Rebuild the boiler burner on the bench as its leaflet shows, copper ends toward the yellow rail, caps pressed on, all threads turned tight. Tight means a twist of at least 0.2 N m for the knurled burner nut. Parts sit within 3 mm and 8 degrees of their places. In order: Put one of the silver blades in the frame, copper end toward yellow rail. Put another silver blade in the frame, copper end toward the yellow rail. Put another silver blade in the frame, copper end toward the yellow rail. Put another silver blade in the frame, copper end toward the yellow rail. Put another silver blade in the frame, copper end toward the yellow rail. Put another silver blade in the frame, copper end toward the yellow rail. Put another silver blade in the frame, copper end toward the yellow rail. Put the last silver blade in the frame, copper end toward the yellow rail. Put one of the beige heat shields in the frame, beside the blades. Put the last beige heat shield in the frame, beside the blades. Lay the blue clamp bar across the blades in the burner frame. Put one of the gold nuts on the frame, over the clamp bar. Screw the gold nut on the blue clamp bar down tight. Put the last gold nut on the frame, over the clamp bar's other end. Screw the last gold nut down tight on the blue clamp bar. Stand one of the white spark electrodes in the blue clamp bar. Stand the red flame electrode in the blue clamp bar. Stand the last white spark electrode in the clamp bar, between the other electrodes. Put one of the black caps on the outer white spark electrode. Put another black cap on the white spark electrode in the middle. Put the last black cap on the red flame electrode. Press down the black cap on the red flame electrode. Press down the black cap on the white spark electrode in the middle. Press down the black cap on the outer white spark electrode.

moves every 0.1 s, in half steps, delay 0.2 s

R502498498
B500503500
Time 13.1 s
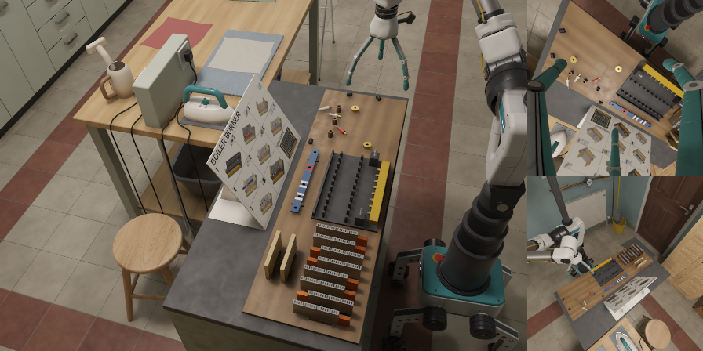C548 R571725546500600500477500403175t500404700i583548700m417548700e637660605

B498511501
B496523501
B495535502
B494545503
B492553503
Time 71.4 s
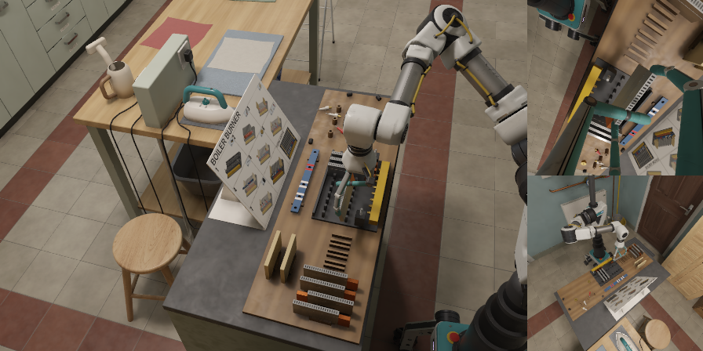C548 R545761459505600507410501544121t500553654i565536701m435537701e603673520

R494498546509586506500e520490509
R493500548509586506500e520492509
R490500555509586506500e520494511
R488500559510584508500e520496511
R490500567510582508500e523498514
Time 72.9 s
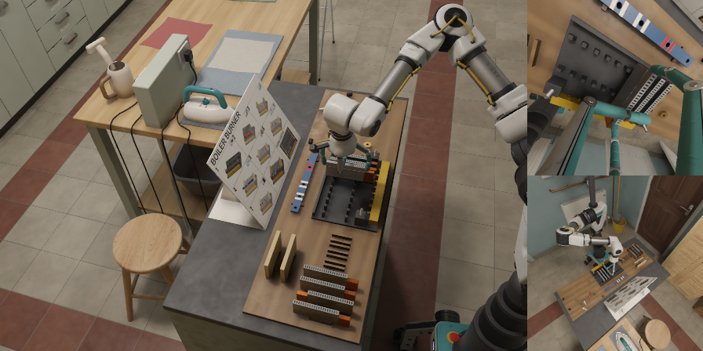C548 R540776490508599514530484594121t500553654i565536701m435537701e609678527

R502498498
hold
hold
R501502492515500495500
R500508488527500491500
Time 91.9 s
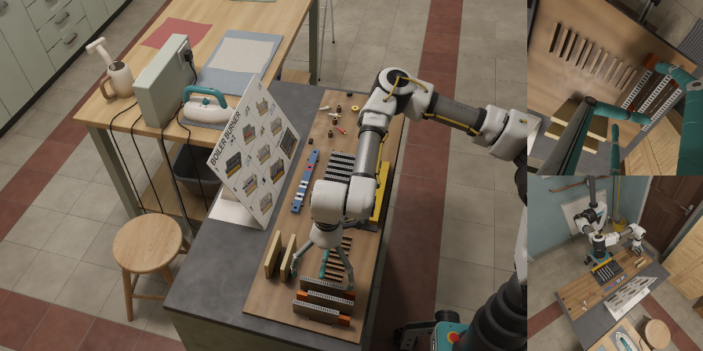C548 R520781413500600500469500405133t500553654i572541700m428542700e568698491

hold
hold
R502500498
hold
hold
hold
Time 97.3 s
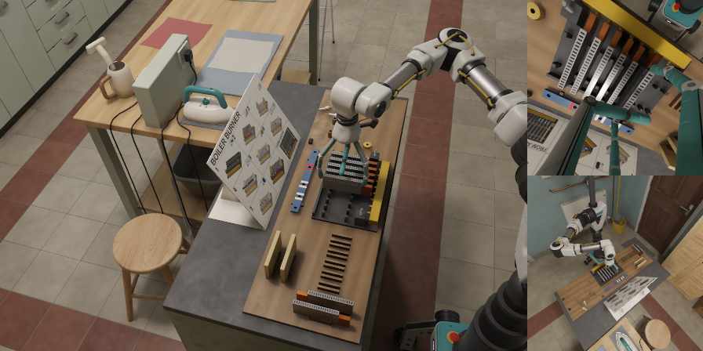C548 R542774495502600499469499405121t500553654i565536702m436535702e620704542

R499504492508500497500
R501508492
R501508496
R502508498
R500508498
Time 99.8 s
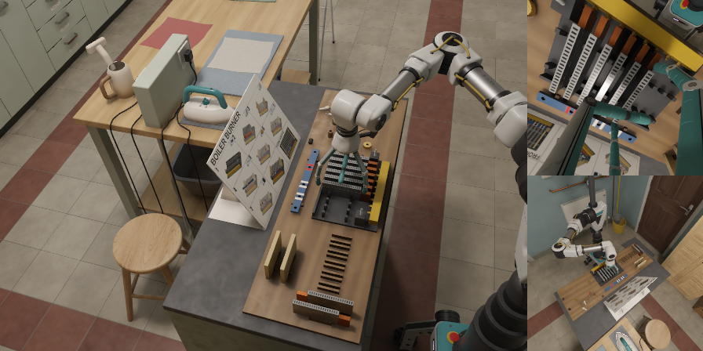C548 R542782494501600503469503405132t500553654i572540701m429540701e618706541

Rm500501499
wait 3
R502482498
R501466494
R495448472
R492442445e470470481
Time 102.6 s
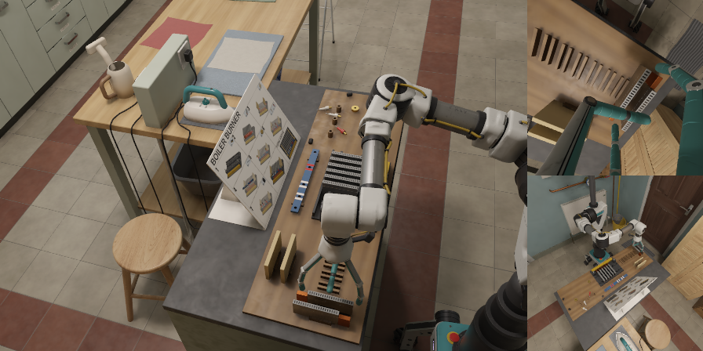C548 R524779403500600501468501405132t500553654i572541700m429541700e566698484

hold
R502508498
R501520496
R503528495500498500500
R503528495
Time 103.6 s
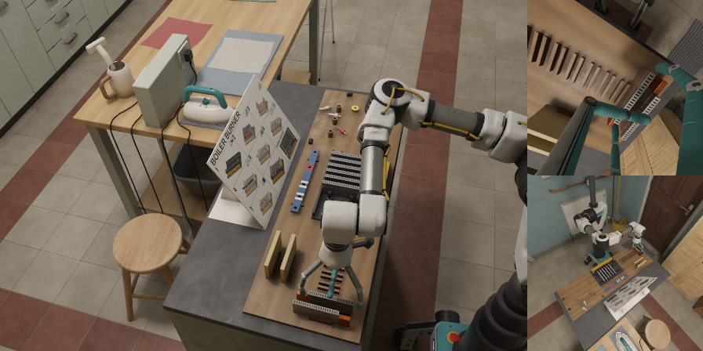C548 R525784402500600500469500405132t500553654i572541700m429541700e565701484

Ri496498501m504497501
Ri493496502m507496502
hold
Ri493496501m507496501
Ri493496501m507496501
Ri493496501m507496501
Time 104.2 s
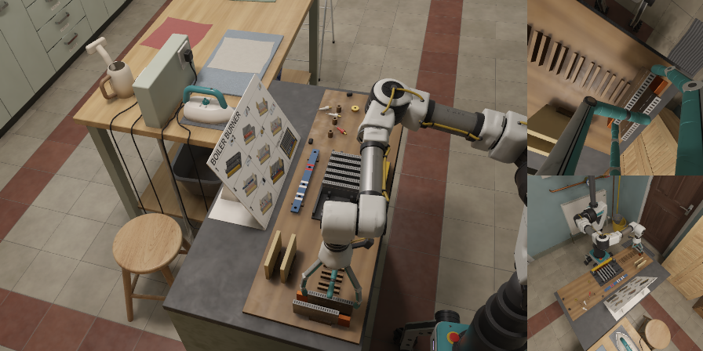C548 R524785402500600500469500405123t500553654i565538702m435538701e565701484

Ri492497501
Ri492498501
Ri493499501m507499501
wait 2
R502482498
R502464498
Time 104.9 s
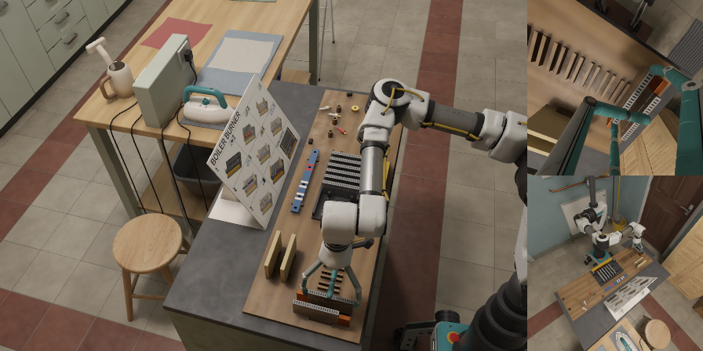C548 R524785402500600500469500405121t500553654i564536702m435535701e565701484

R502434498
R504412499500502500500
R508394513500512500500e521442512
R515392528500524500500
R524418553500544500500
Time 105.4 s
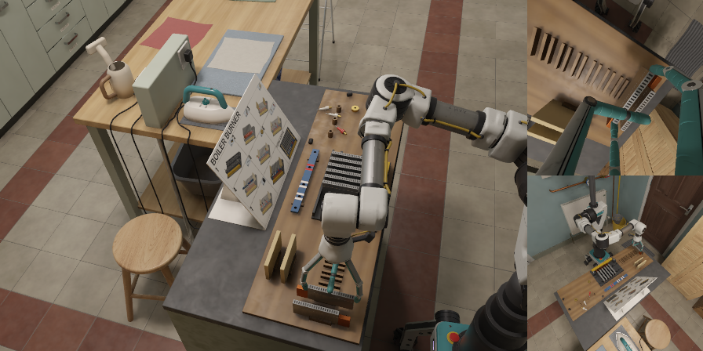C548 R524774403500600500469500405121t500553654i564536702m435535701e567694484

R533450567500560500500
R536478575500572498500
R538490572500578498500e542480565
R534496565500580498500e543478559
R533496557500582498500
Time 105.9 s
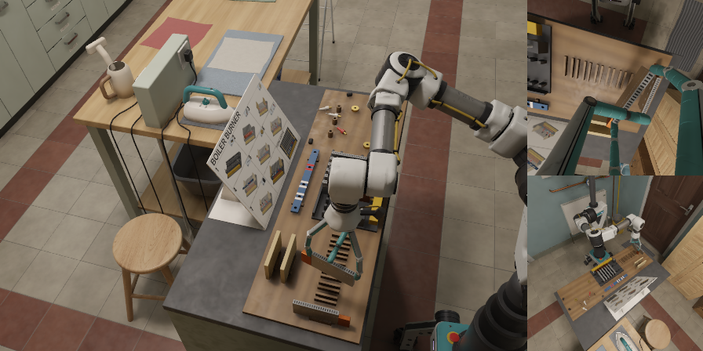C548 R529761413500600500440500420121t500553654i564536702m435535701e573687494

R528498552502584498500
R525496548502586498500
R522498545502586500500
R518496541502586500500e535484534
R514496542502586500500e534482530
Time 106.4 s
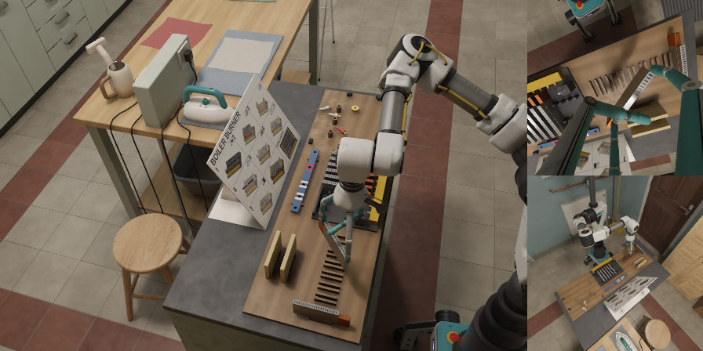C548 R536760428501600500403501476121t500553654i564536702m435535701e584682507

R510496541502586500500e534482528
R508498541502586500500e534486530
R504498542500586500500e534488528
R500498545502588498500e531488525
R498496547502588500500e531488523
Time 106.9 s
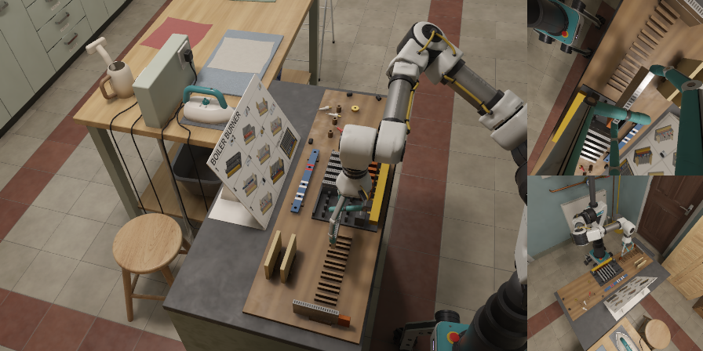C548 R538760437501600500408501539121t500553654i564536702m435535701e591678513

R495496552502586500500e531490523
R494496556502584500500e533492526
R493496560502584500500e533496526
R492496567502584500500e533498526
R491498573504582499500e536498528
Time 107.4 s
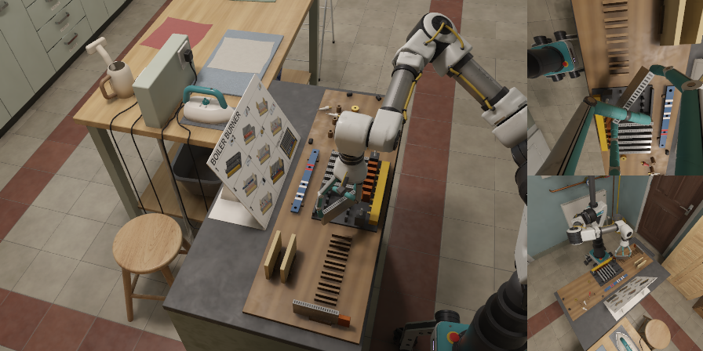C548 R537760449502600499450502587121t500553654i564536702m435535701e598676518

R490498579504580499500e536502530
R493510583504576499500e534510532
R494524578502570500500e530516531
R495546560502556500500e519520525
R494560536502540500500
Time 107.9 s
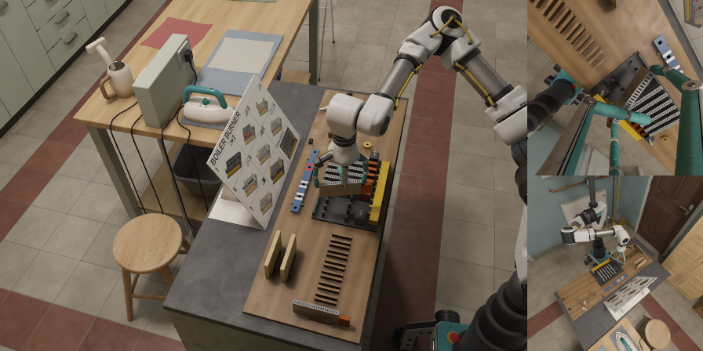C548 R535761466502600499508501600121t500553654i564536702m435535701e605676524

R497562515502522500500
R498550502
R502528498
R504512497
hold
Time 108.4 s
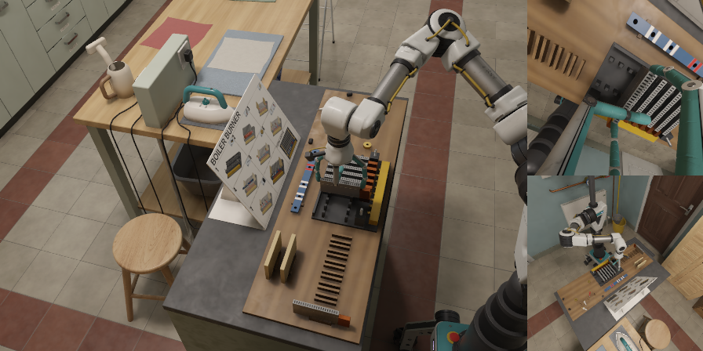C548 R534773472503600499531500595121t500553654i564536702m435535701e604681526

hold
hold
hold
R504500497496502503500
R504504497494502503500
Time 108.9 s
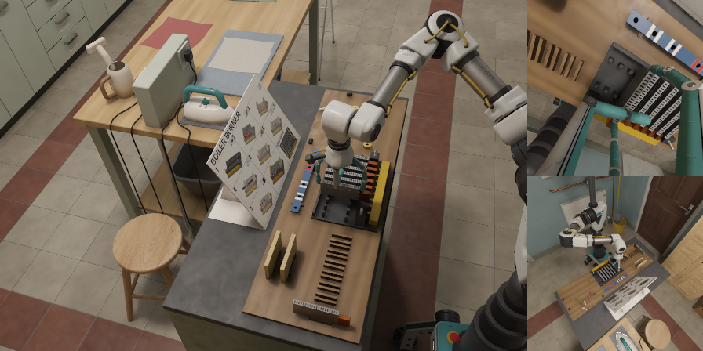C548 R534774472502600499531500595121t500553654i564536702m435535701e604681526

R504508497
R504508497496500501500
R501508496
R502508498
R500506498
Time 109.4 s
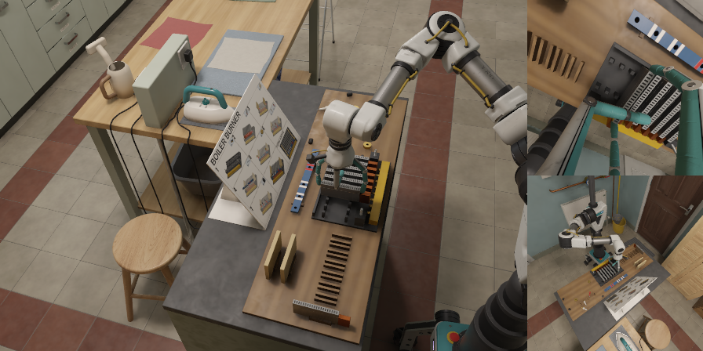C548 R534776472501600496531503595121t500553654i564536702m435535701e606682528

R498506498
R498506498
R500510498502500502500
R504510497
R506512497503500504500
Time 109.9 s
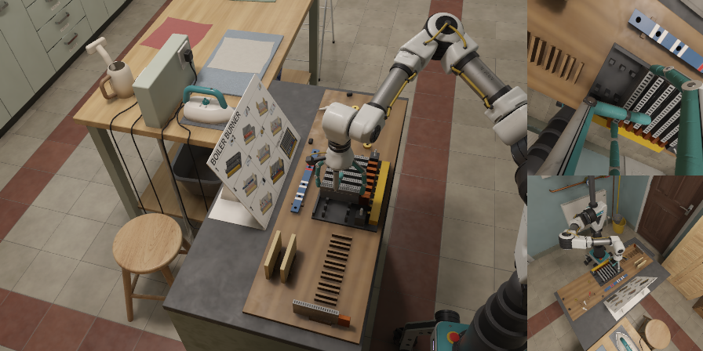C548 R534778472501600496531504595121t500553654i564536702m435535701e605684528

R506510497501500504500
R506512497
R504508497500500502500
hold
hold
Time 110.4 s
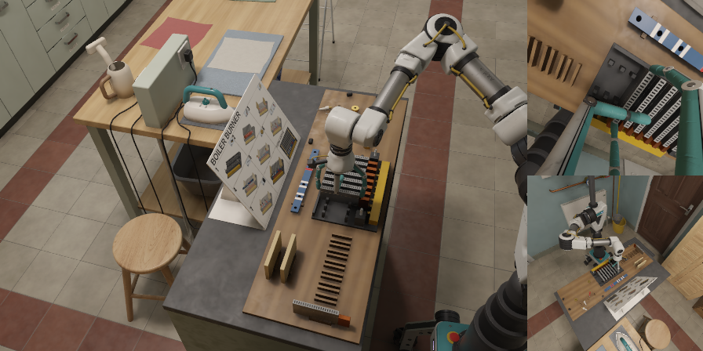C548 R534781472499600497531504595121t500553654i564535702m435536701e605685529

Ri503502500m497502500
Ri504502500
Ri505503500m496502500
Ri505503499m496503499
Ri505504499m496503499
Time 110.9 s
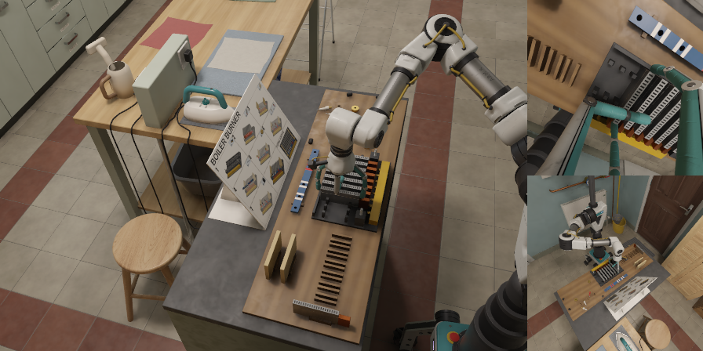C548 R534782472499600497531503595125t500553654i567537702m433537702e605685529

Ri503503498m497503499
hold
Rm499501499
Ri500500499m500501499
hold
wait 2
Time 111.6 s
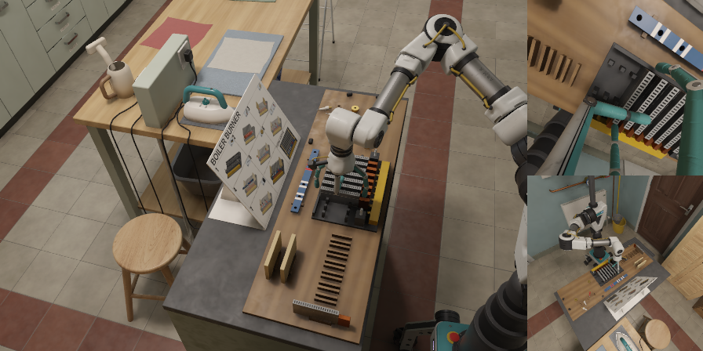C548 R534782472499600497531503595133t500553654i572541699m428541700e605685529

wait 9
R501484496
R501468494500498500500e506486497
R500450478500488502500e500478490
R500444457500474502500e490472479
R498454431502456502500
R499472415502442500500
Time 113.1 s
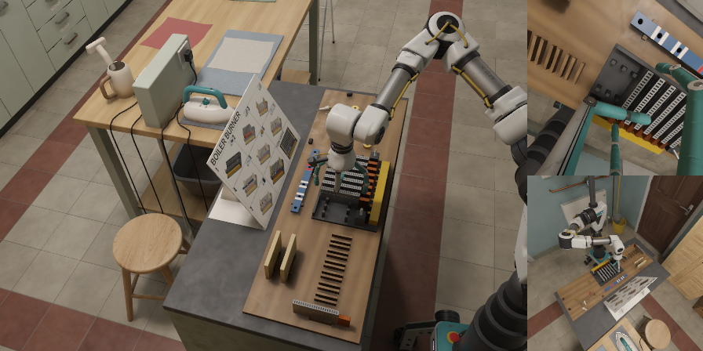C548 R534775469498600497525504597133t500553654i572541699m428541700e605682527

R500488409502432500500
R500496411500426502500
R503498416500422502500
R504500422500420502500e459504465
R503500428502420502500
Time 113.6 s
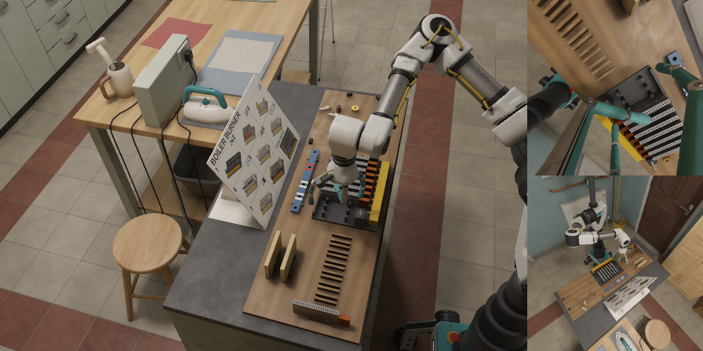C548 R534772452499600498476502597133t500553654i572541699m428541700e596680519

R502500433500418502500
R503500438500418502500
R500498443500416502500
R498498447502416502500e468514471
R495498450502416502500e470512471
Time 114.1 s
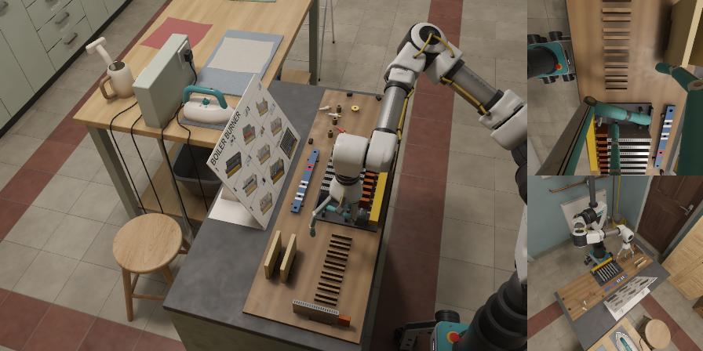C548 R534773438499600498425501566133t500553654i572541699m428541700e588681511

R493500450502416500500e470514471
R489500453500416500500e471518473
R487500452500416500500
R483500452500416502500
R481500451502416502500
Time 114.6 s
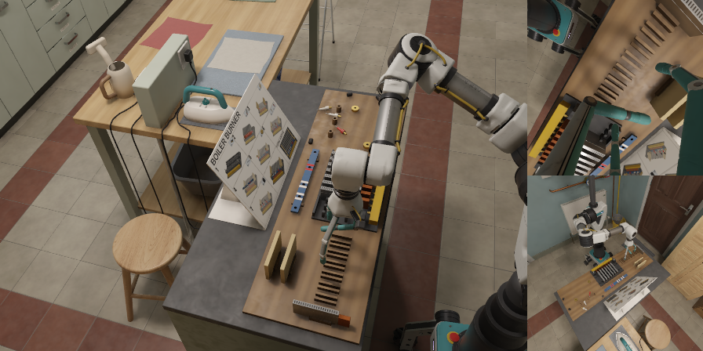C548 R532773428500600499400500509133t500553654i572541699m428541700e581684504

R475498450502416502500
R472498446502416500500e465520454
R469498443500418500500e467518451
R466500437500420500500e466520445
R461500434500422502500e465524441
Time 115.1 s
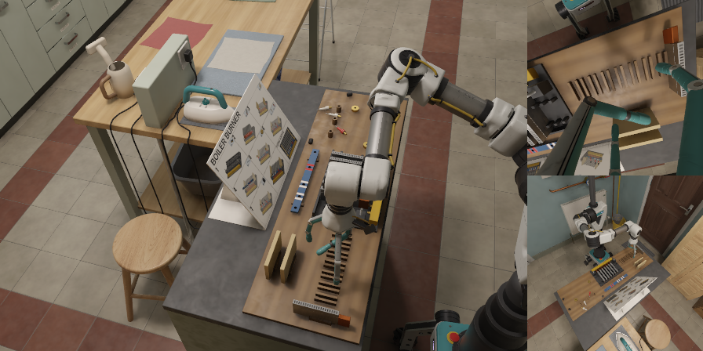C548 R527773418500600500411500454133t500553654i572541699m428541700e575688497

R460500428500426502500e463522432
R460502426502430502500
R464508425502440500500
R469520432500450500500
R477528453500466500500
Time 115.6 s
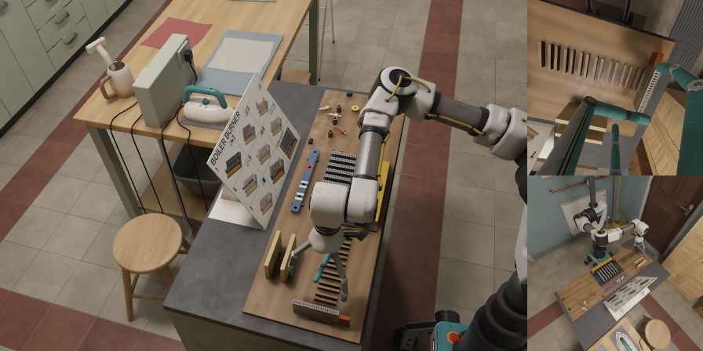C548 R518774402500600500453500412133t500553654i572541699m428541700e566693480

R487530474500478502500
R496522489
hold
hold
hold
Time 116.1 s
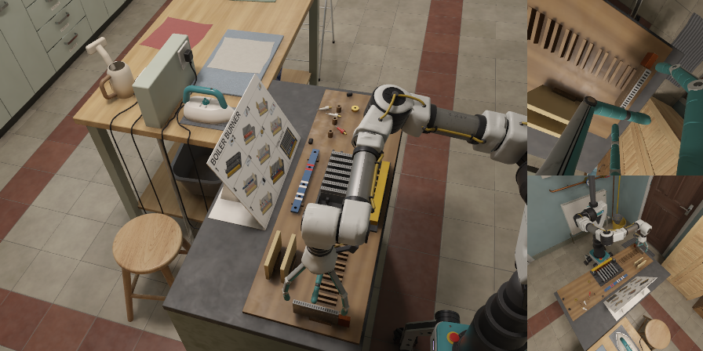C548 R514779396500600501468501405133t500553654i572541699m428541700e563697474

hold
R504510499
R504520499498500500500
R504528499
R502528498
R502520498
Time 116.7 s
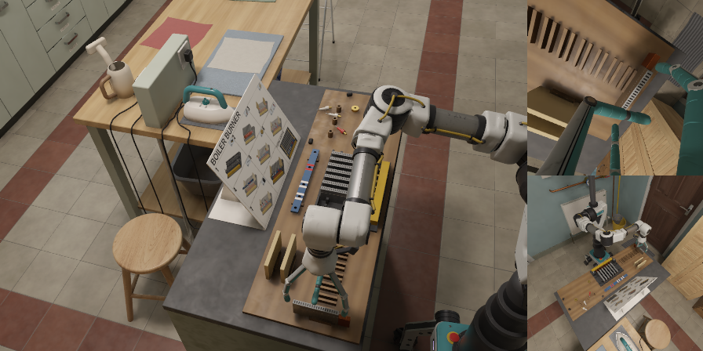C548 R514782396500600500468500405133t500553654i572541699m428541700e563699475

hold
hold
hold
Ri495498501m504497501
Ri493496502m507496502
Ri493496502
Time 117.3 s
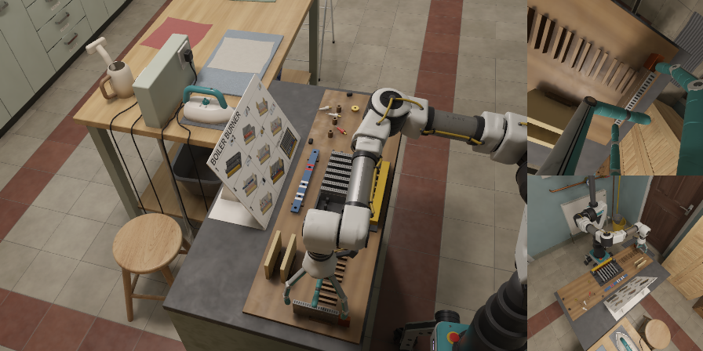C548 R514785396500600500468500405132t500553654i571541699m429541700e562701475

Ri493496501m507496501
Ri493496501m507496501
Ri493497501m507496501
Ri493498501m508497501
Rm507498501
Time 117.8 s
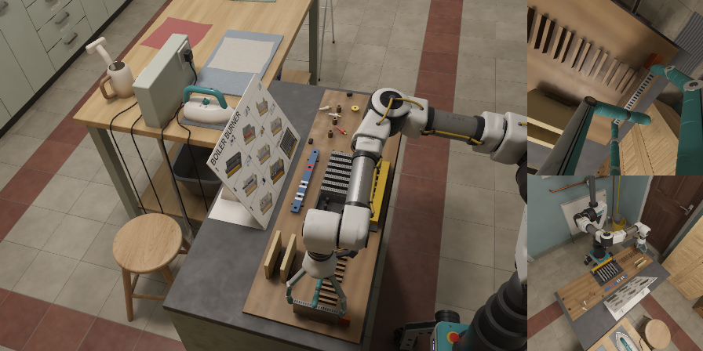C548 R514785396500600499468499405121t500553654i565536701m436536701e562701475

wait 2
R502482498
R502464498e504476497
R502434498
R504410501
R509394525
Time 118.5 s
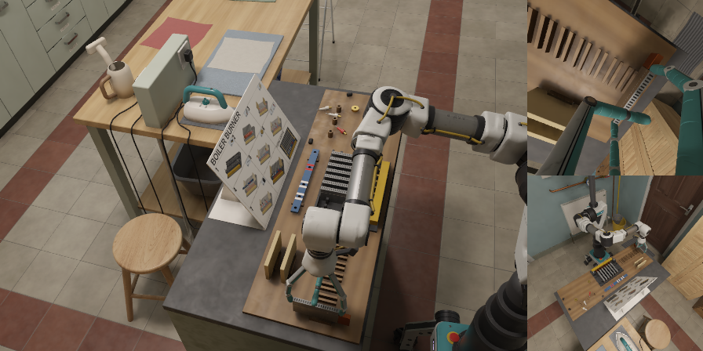C548 R514781396500600500468500405121t500553654i565536701m436535701e563700475

R519396558
R528426597e538466587
R535460626500500498500e549478611
R540486643
R543494647
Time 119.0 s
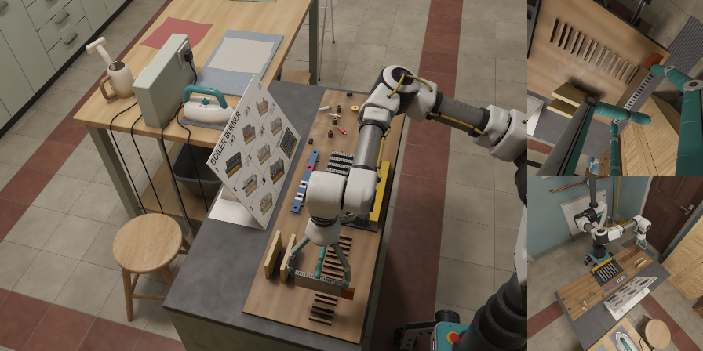C548 R518762410500600499468499405121t500553654i565536701m436535701e570689488

R543498647
R543498645501500496500e576516614
R541498645e583514607
R541496645e587514600
R543498645e593522597
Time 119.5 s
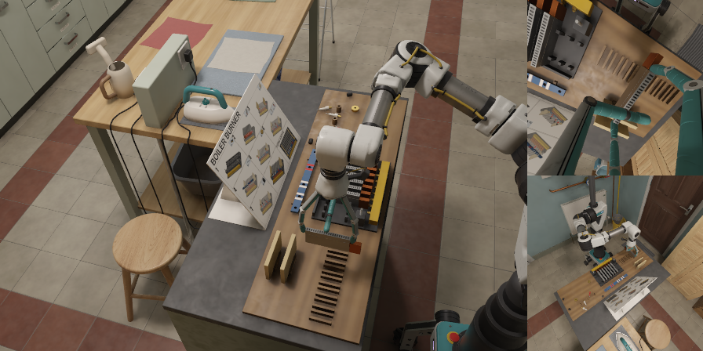C548 R527762443501600499468499405120t500553654i565536701m436535701e585691514

R543496645500500498500e595522588
R542502641e598526582
R538510631e588530567
R528534599e568532551
R519556562
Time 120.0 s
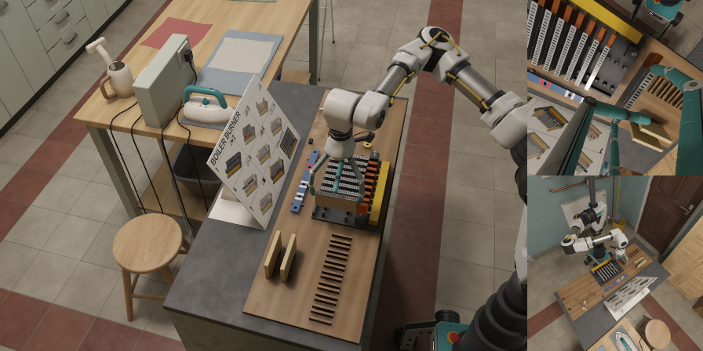C548 R535763474502600498468499405120t500553654i565536701m436535701e606695533

R509560529
R504552509
R502530500
hold
hold
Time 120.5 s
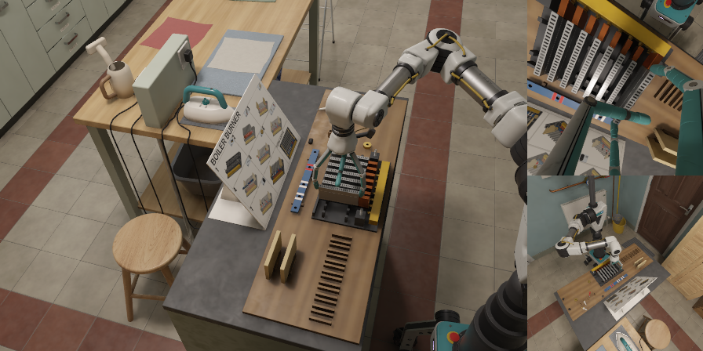C548 R538774483502600499468499405120t500553654i565536701m436535701e611701537

hold
hold
R501502496502500500500
R501506496504500497500
R501510496
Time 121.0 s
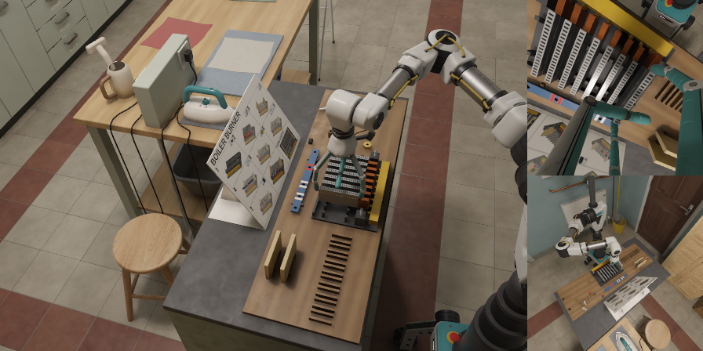C548 R538775483502600499468500405120t500553654i565536701m436535701e611702537

R501510496
R502510498
R502508498
R500508498
R500506498
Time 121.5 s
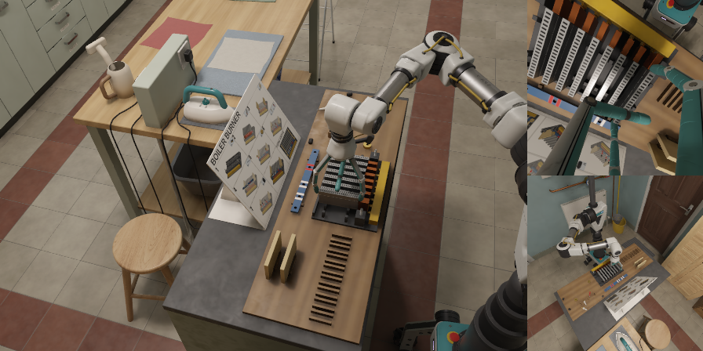C548 R538777482503600500468501405120t500553654i565536701m436535701e609702536

R500506498
R500508498500500502500
R502510498
R504510497501500504500
R506510497
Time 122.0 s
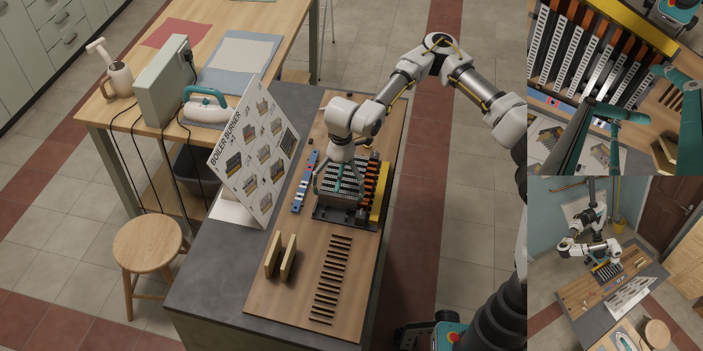C548 R537780483503600501468501405120t500553654i565536701m436535701e609704536

R505510495501500504500
R504508497
R502504498
hold
hold
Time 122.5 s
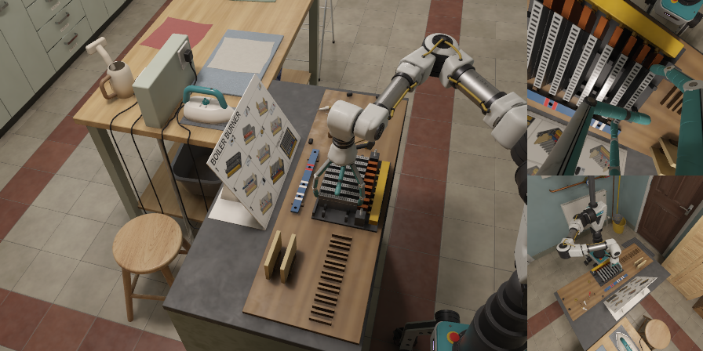C548 R538782482501600501468501405120t500553654i565536701m436535701e610705537

Ri503502500m496502500
Ri504502500
Rm495503499
Ri504503499m495503499
Ri504503499m495504499
Ri503503499m497503499
Rm499502499
hold
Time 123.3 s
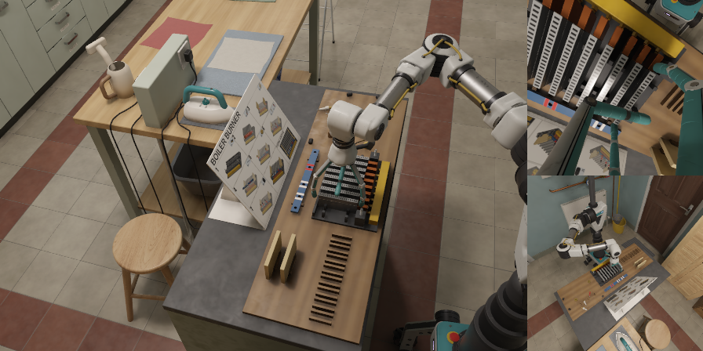C548 R538782482501600501468501405132t500553654i572540700m428540700e610705537

hold
R502484498
R499466496500498500500
R490444488500488500500
R476432478500476500500e478470482
R454440458500460500500e453468466
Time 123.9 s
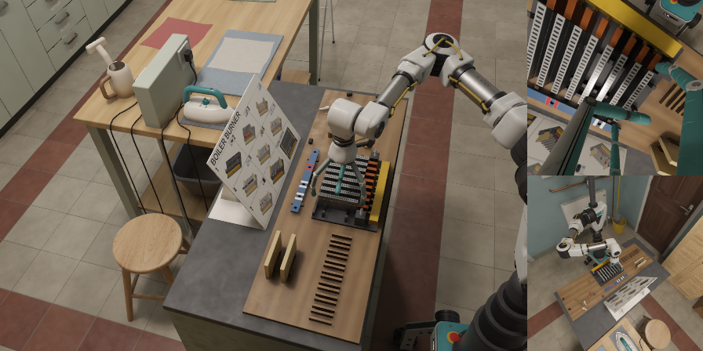C548 R537778482501600501470501405133t500553654i572541700m428541700e610703537

R434458439500446500500
R419478425500434500500
R417492422500428500500
R417498422500424500500
R418498421498422502500e422508429
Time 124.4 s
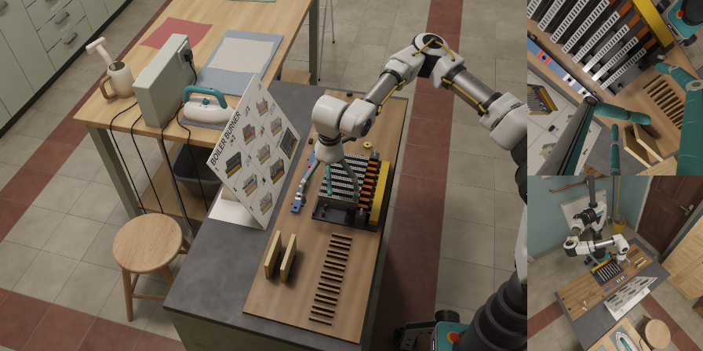C548 R525770472501600501504501400133t500553654i572541700m428541700e599699529

R420500419498422502500e425506424
R422500417498420502500e428506420
R423500412500422502500
R425498410500422502500
R426498408500426502500
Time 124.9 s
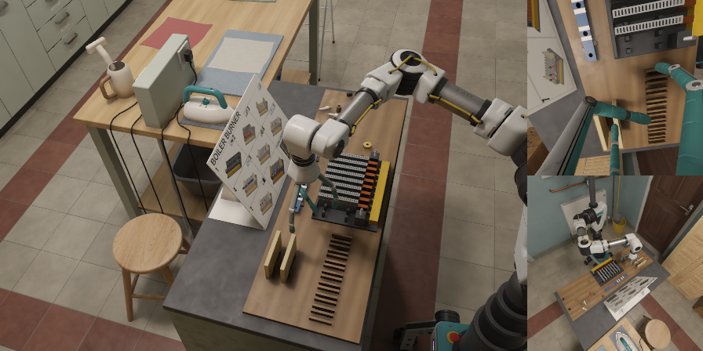C548 R506770453501600500563500422133t500553654i572541700m428541700e578700509

R430500407498432502500
R435504412498442502500e449510400
R443508421500454502500
R459516442500468502500
R475522462500480502500
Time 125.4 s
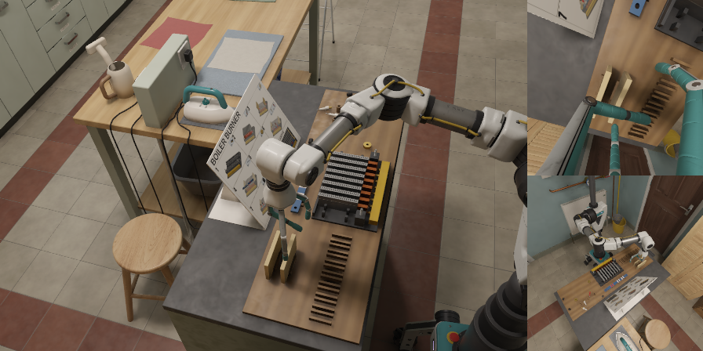C548 R490771435501600500592499460133t500553654i572541700m428541700e566702487

R487516482
R497506492
hold
hold
hold
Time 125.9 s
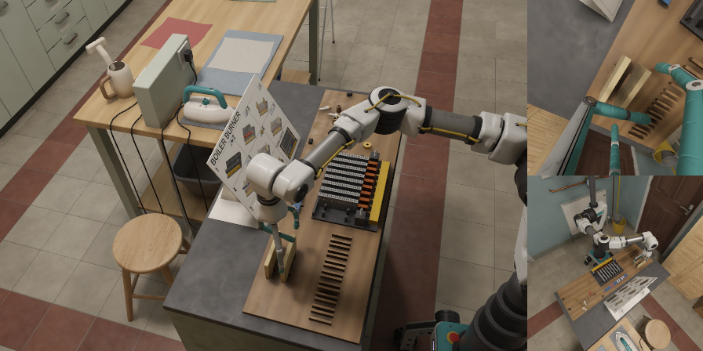C548 R487774430500600500595500469133t500553654i572541700m428541700e563704481

R502510498
R502520498
R502528498
R502528498
R504518497
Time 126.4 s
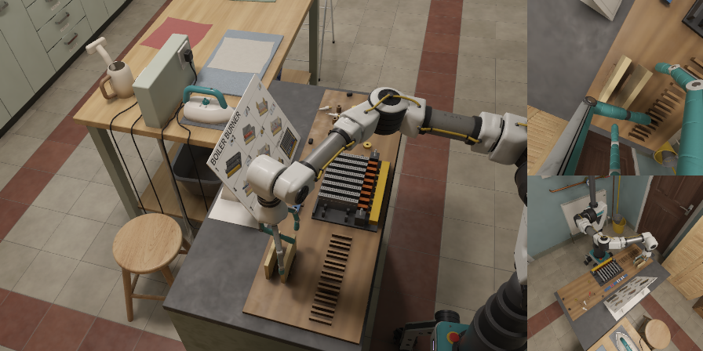C548 R487777430500600500595500468133t500553654i572541700m428541700e563706481

hold
hold
R502500498
hold
hold
hold
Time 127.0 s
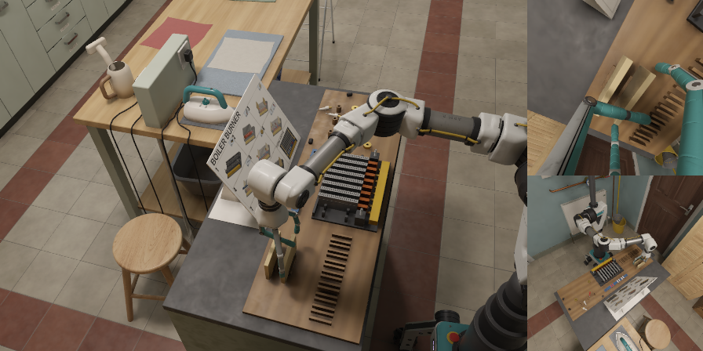C548 R487780430500600500595500468133t500553654i572541700m428541700e563708482

Ri496499500m504498500
Ri493496502m507496502
Ri493496502m507496502
Ri493496501m507496501
Ri493496501m507496501
Ri493497501m508497501
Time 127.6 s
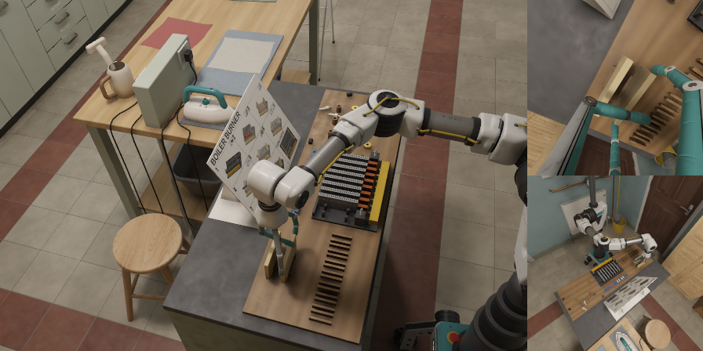C548 R487780430500600500595500468122t500553654i565537702m434537701e563708482

Ri492498501m508498501
Rm508499501
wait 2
R502482498
R502462498
R501430496
R506408499e507454493
